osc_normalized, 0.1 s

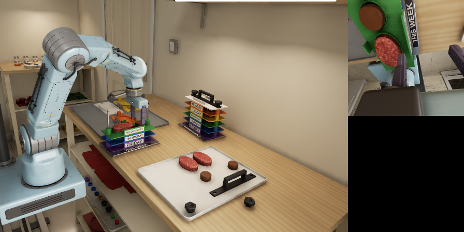R 404 -87 150, 0 -1 -100, 3 -100 1, 65. Base. Camera -85 -985 546, 57 74 -36, 80 -60 6

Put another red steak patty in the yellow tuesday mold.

[-0.001, 0.004, 0.002, 0.000, 0.000, 0.000, -0.82, 0.000, 0.000, 0.000]
